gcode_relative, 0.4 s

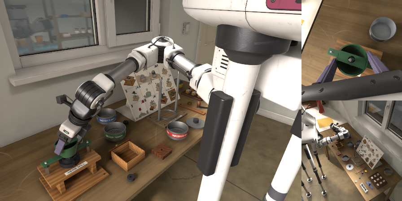R 494 448 158, 30 40 -86, 79 -62 -1, 77. Base. Camera -105 417 590, 81 -38 -45, -42 -91 2

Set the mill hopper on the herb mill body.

G91 G1 X-0.5 Y0.3 Z-2.3 A0.0 B0.0 C0.0 S66.8
